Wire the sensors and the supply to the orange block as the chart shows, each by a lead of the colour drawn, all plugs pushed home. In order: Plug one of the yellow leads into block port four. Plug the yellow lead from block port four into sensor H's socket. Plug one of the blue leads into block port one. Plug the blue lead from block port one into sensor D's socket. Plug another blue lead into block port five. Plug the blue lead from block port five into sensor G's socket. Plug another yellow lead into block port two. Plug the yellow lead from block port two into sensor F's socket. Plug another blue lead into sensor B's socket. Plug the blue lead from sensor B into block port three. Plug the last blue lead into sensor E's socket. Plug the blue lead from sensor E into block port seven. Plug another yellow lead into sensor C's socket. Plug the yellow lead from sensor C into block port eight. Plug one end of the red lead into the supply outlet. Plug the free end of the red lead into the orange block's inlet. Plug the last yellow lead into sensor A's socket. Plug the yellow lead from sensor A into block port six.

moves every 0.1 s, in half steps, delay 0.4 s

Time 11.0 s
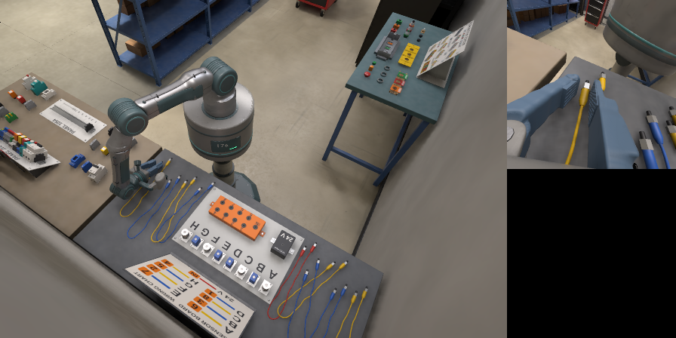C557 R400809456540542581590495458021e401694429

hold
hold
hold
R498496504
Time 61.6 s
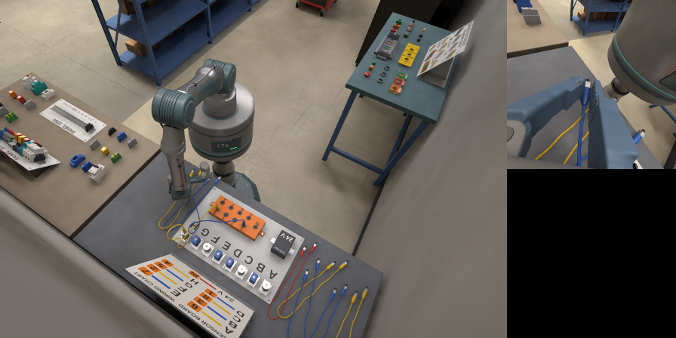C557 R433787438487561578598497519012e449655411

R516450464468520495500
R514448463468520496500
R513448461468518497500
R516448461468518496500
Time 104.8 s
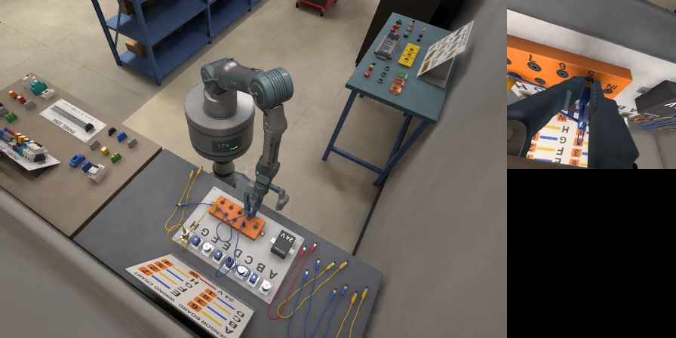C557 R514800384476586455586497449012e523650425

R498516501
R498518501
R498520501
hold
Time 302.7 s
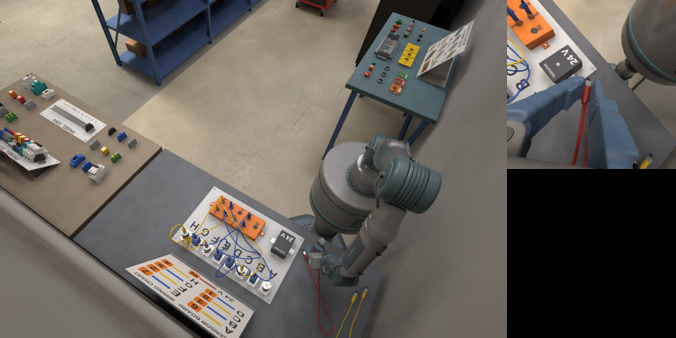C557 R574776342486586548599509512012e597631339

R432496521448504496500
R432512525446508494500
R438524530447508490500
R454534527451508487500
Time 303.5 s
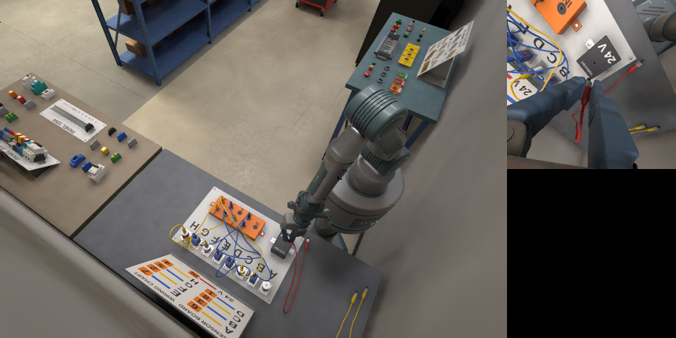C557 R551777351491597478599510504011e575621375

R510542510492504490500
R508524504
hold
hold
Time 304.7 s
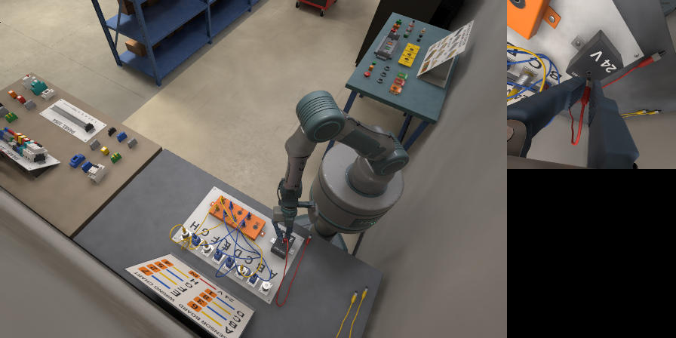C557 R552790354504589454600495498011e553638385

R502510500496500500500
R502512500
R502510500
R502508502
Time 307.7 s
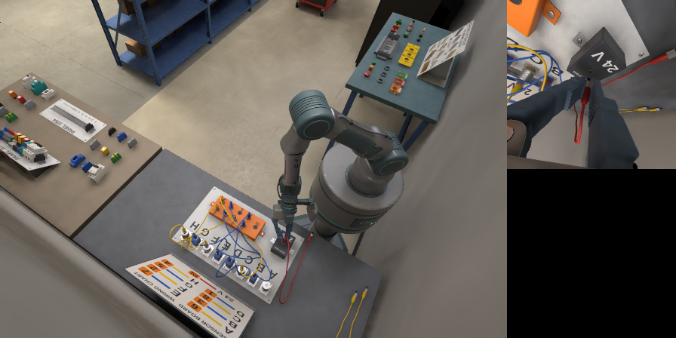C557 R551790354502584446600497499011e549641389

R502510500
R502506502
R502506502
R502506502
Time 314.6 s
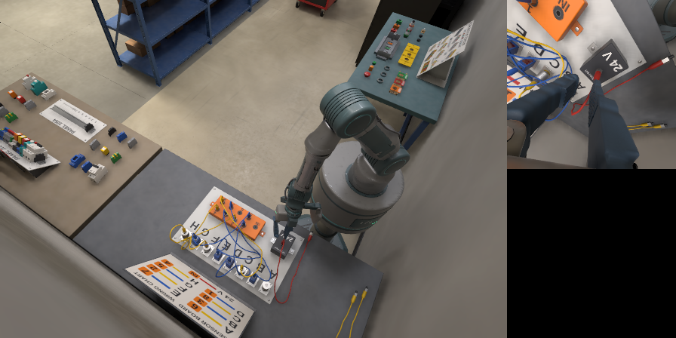C557 R548779354489596476599512502022e573622376

R524486491520494503500
R531490490524494501500
R537492490526494500500
R541494491526494498500
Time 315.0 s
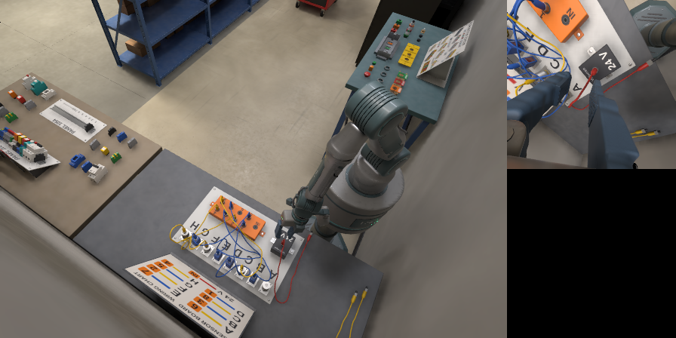C557 R552773352487599493599514508037e583617371

R537496493524494500500
R527496495518496500500
R516498498512498499500
hold
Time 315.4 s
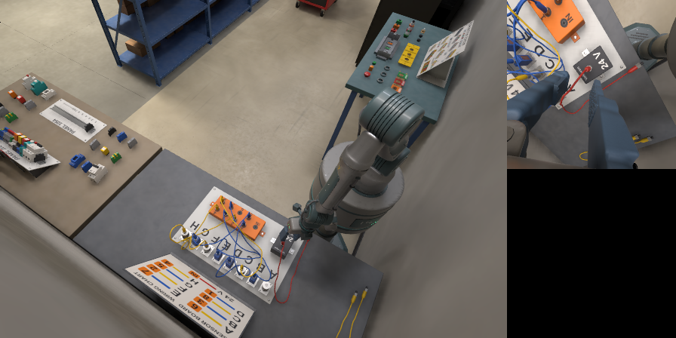C557 R558771350486599509598513514037e590617364

hold
hold
hold
hold
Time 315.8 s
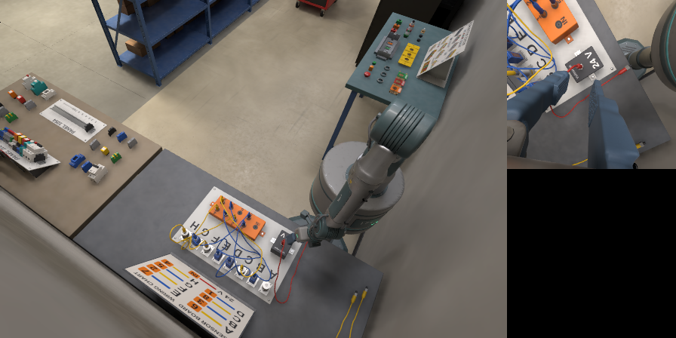C557 R563771348486597521598511518037e592618359

hold
R500500502
hold
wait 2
R521500513504498499500
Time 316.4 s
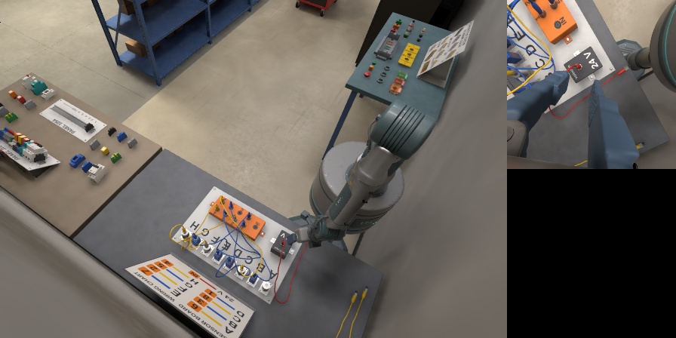C557 R562771348486597521598510518037e592618359

R540502521511498495500
R545508524521502497500
R539512522529510498500
R532516519533516499500
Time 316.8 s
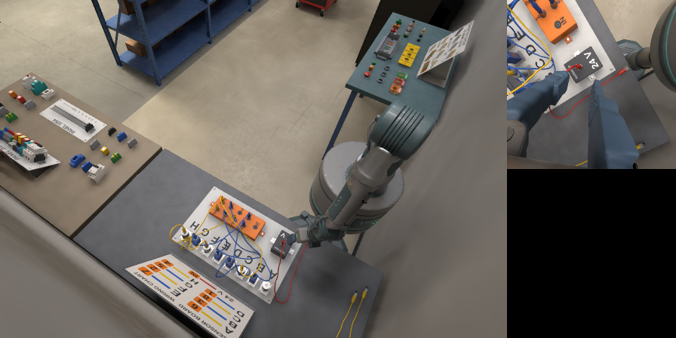C557 R563771349486597522598510518037e592619359

R528516518532518498500
R524518518532518499500
R523520518530518498500
R519522517530520499500
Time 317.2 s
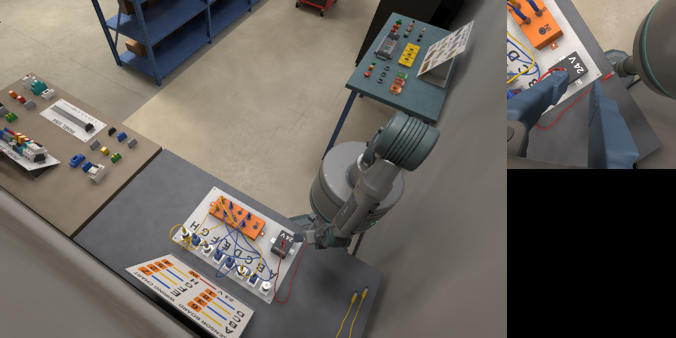C557 R571774353490591539599505514037e593623350

R518524514530522498500
R516524512530522499500
R515524511528522498500
R515524510528524499500
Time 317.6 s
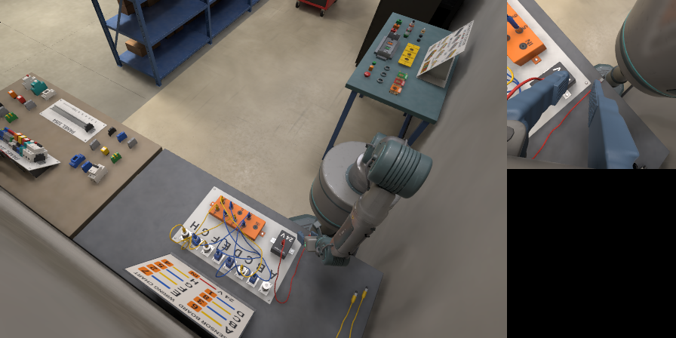C557 R576778356497580559600503502037e591634339

R514524510526524498500
R512522510526524498500
R511522509524526497500
R511522507525526498500
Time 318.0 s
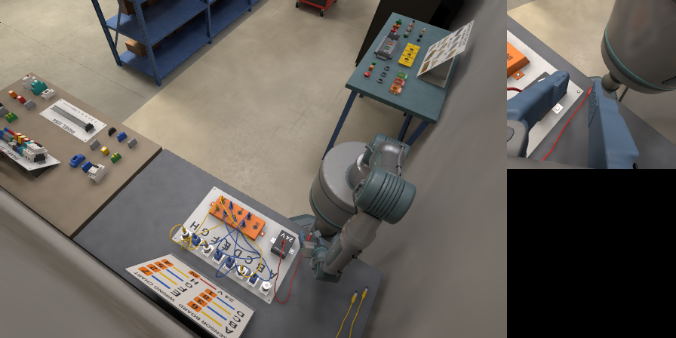C557 R579783358509566575599503486037e585648330

R510524507524526495500
R510524506525528495500
R509524506522526496500
R509532505515516495500
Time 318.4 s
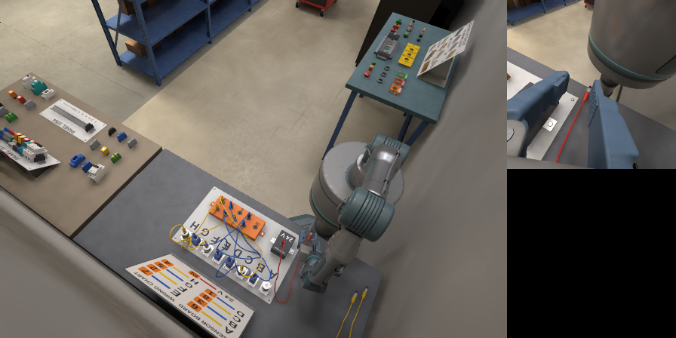C557 R581788359524551582595506469037e578663326

R508538505508506498500
R506526505
R503508503500500500500
hold
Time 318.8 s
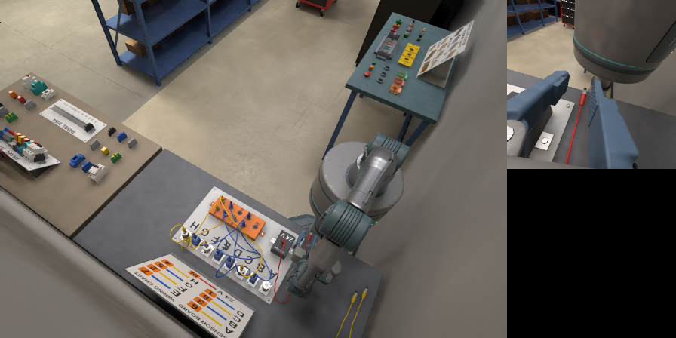C557 R582794359539537584589509455037e571678325

hold
R505510516494498500483
R511524531490498499500
R513530541486500498500
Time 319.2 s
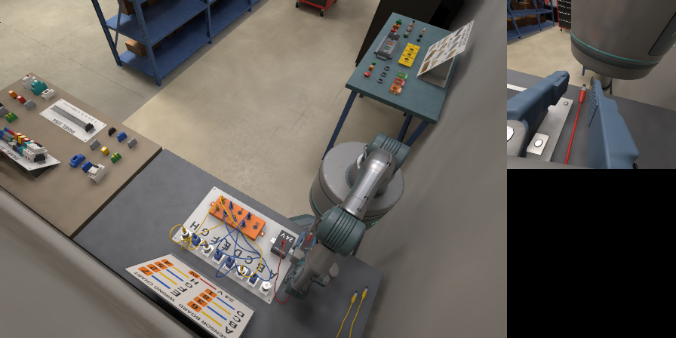C557 R583798359540535584588509454037e571683324

R511528538487500499500
R509526523
R505528509
R501524502
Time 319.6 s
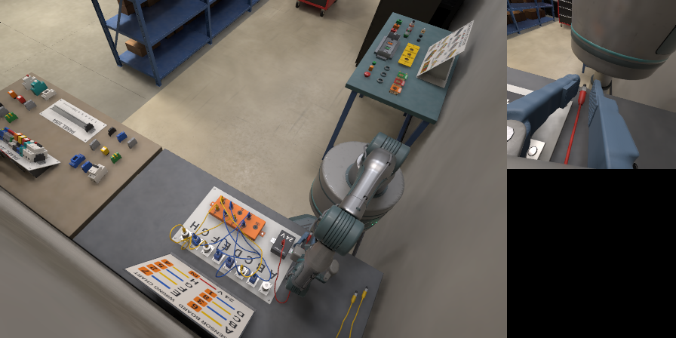C557 R585802364540540583589505454020e569683325

R500516503
R498510504
R500508506
hold
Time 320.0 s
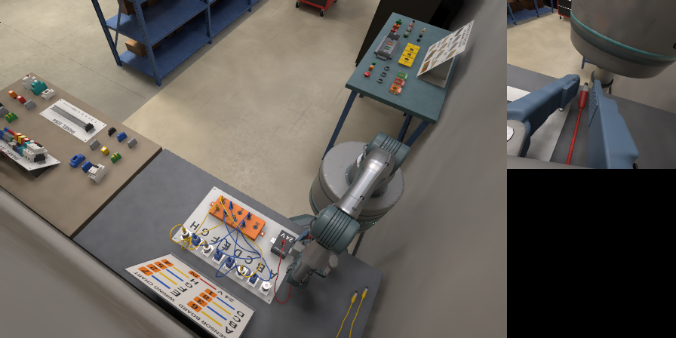C557 R586808367540542581589504454020e568686325

R500502503
R500502503497500500479
hold
hold
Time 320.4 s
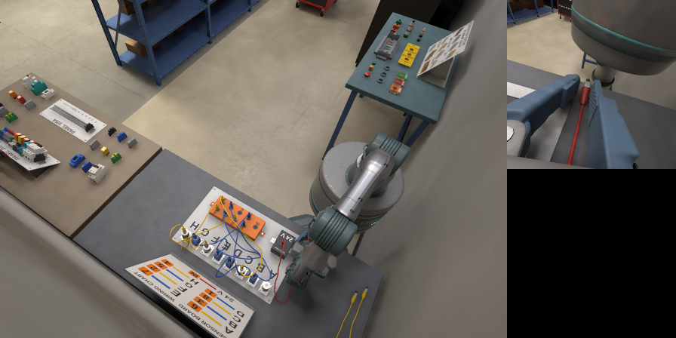C557 R585809367540542581589504454020e568688325

hold
hold
hold
R500496503
R500486503
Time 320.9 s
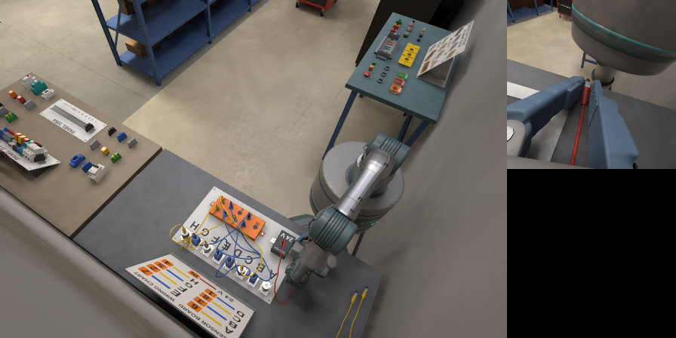C557 R585809367541543581589503454012e567688326

R502466503
R502448503
R501450502
R501472502
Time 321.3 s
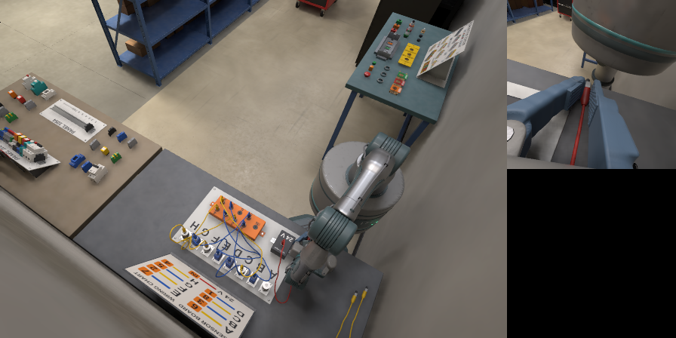C557 R585808367540543581589503454012e567687326

hold
hold
R495476504497500502500
R491454504492498506500
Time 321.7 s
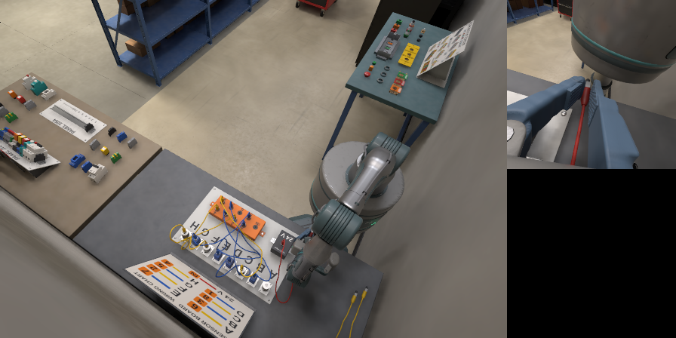C557 R585800367540543581589503454012e568678327

R485444504483492511500
R485448504477484512500
R482450503471482515500
R479452501470484516500
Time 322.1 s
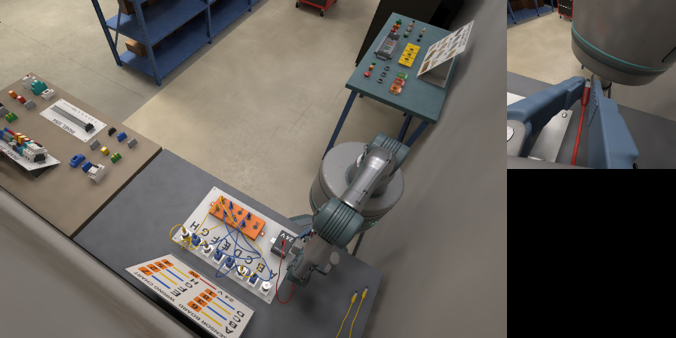C557 R584796367539546580589503454012e569673329

R474454503470488517500
R471456504470490516500
R469458505468494516500
R466460503468496516500
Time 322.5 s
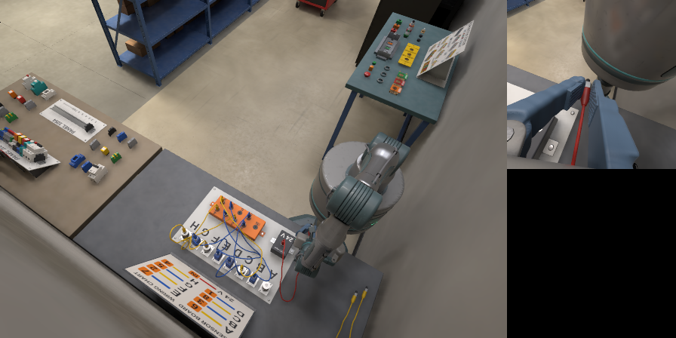C557 R580786368525564573593505464012e575652335

R461464505468498517500
R454470506468500517500
R450474506466502518500
R448478507466502518500
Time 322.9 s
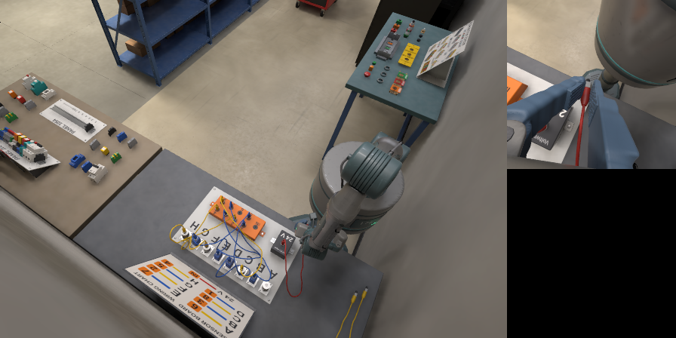C557 R573778368513581557594508467011e580633348

R444482507468502517500
R442486508468504518500
R436490509469506518500
R434492511467506519500
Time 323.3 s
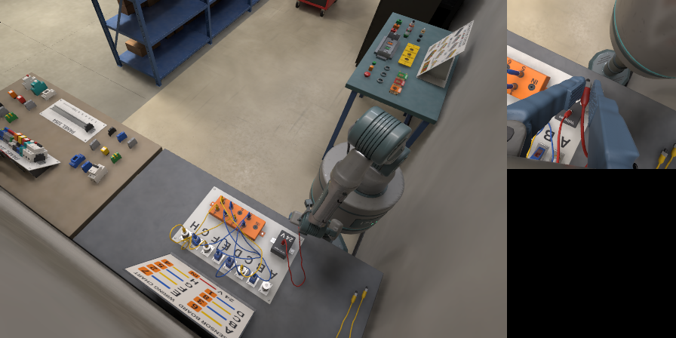C557 R563773369503593537593511464011e582622363

R431494511467506519500
R430496510467504520500
R426502511467504518500
R423506510466504517500
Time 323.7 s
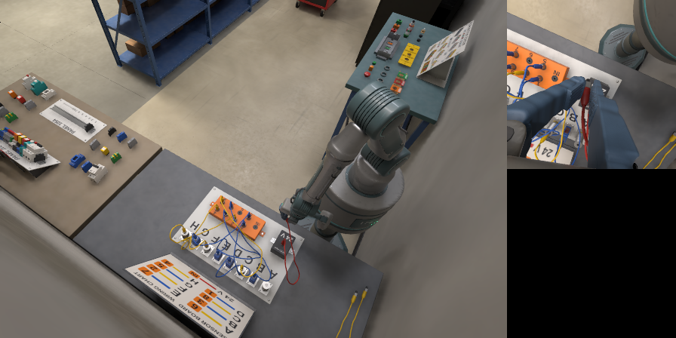C557 R550771370493599515590513458011e580617376

R428518511467504514500
R439530510467502512500
R453544506469500506500
R468554505469500502500
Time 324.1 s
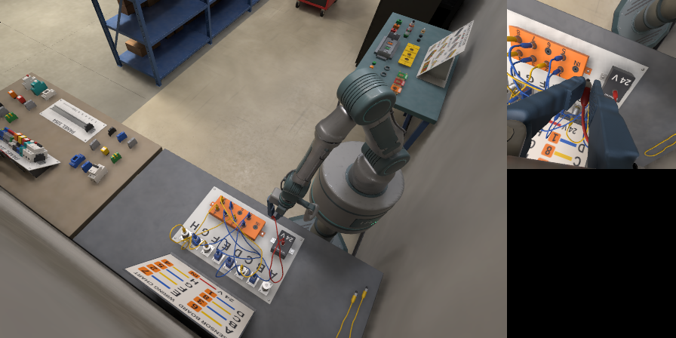C557 R535773372481598492587513452011e574618386

R480560502468500500500
R491562501471500498500
R497556499482500497500
R500546500492500498500
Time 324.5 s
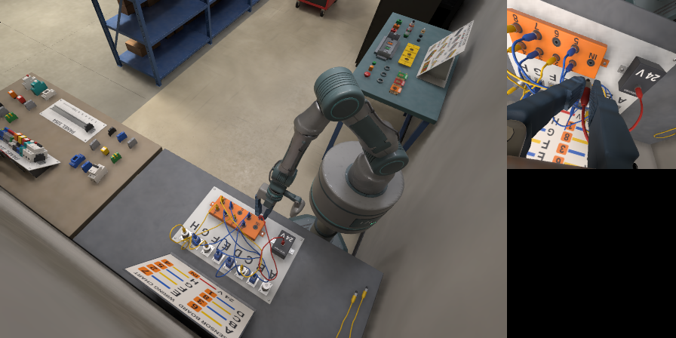C557 R524781373477593471586505449011e560628395

R500526500
hold
R503500501
hold
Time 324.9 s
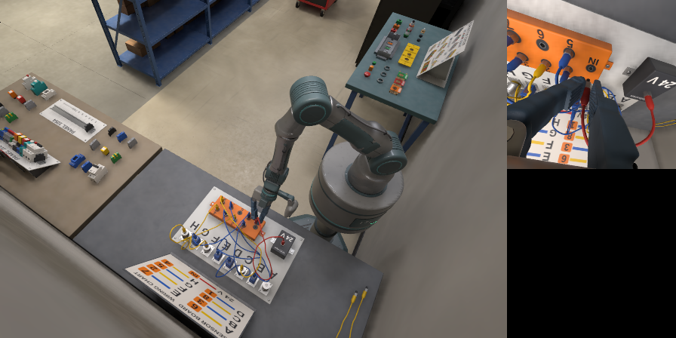C557 R523793373479588458586497449011e548642401

R503500501499500498500
R504508500495502499500
R507518500491500501500
R505518501
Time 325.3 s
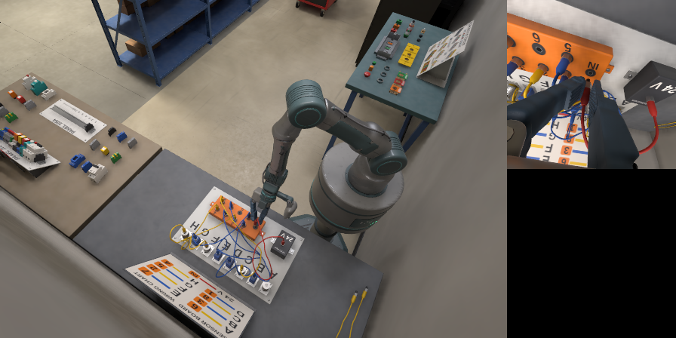C557 R523794373478588458586497449011e547643401

R504512502497500502500
R503508501
R504506500
R503506501
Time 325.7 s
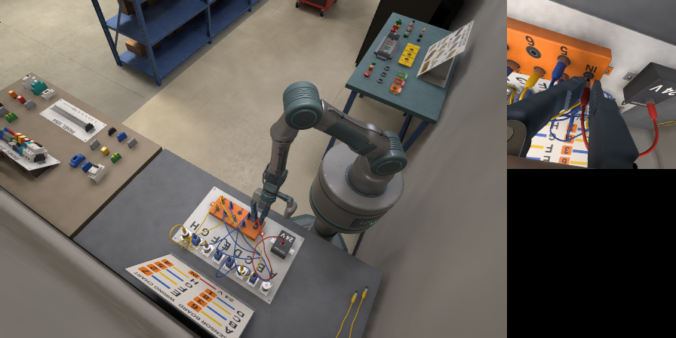C557 R523798373479586454586494449011e544647403

R502506499
hold
hold
hold
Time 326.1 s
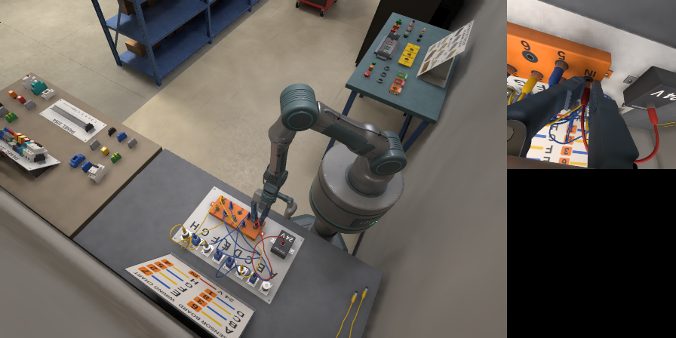C557 R523799373478586454586495449011e543649403

R503506501
R503512501
R502514499
R502516499
R501518497
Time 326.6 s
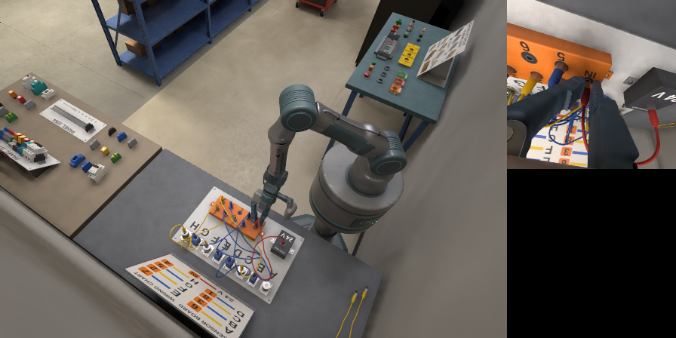C557 R523800373477586454586495449011e542650403

R501520497
R501520497
hold
R503514498
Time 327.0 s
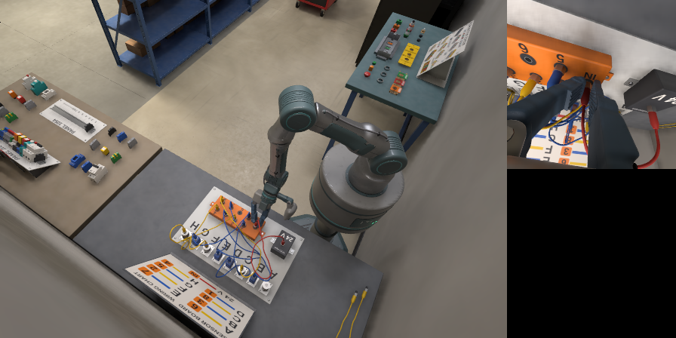C557 R523801373477585453586495449011e542651404

R503510498
R504506500
R504502500
hold
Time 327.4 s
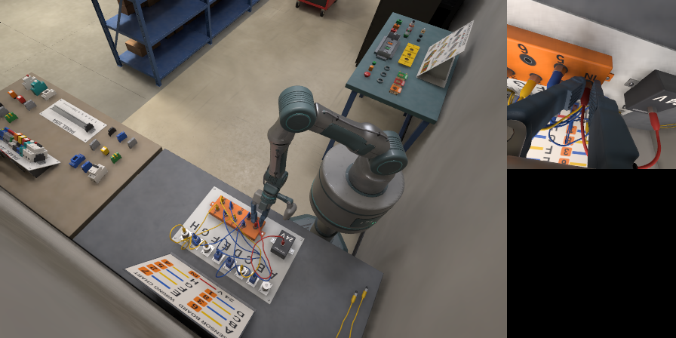C557 R523801373477585453586495449011e542651404

hold
R504504500
hold
R503510498
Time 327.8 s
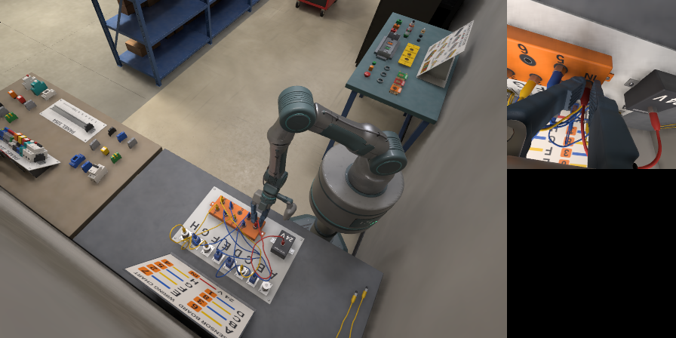C557 R523801373477586454586495449011e542651403

R503514498
R503518498
R502520496
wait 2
R503514498
